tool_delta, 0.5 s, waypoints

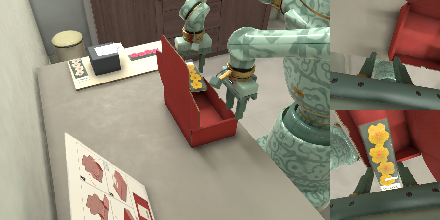R 75 573 867, -1 100 0, -98 0 -22, 54. L 181 563 643, 0 100 0, -35 0 94, 40. Base. Camera 703, -2 66 76, 100 3 0

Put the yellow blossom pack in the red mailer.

R603492509500501486499 L500500500500500500500 B500500500
